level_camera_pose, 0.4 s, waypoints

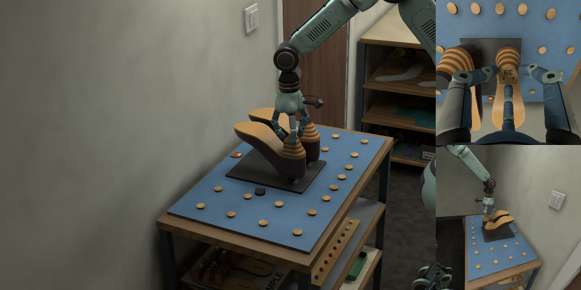R 162 817 1575, 3 100 -3, -87 1 -50, 40, tips 0 -28 146, 25 14 146, -24 14 146. Base. Camera 1001, -3 47 88, 100 7 0
R541704644503600497413501450040t500500500i500500500m500500500 B500500500

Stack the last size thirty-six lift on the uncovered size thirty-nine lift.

R533694651502600498429500430015t500512500i490495500m510494500 B500500501
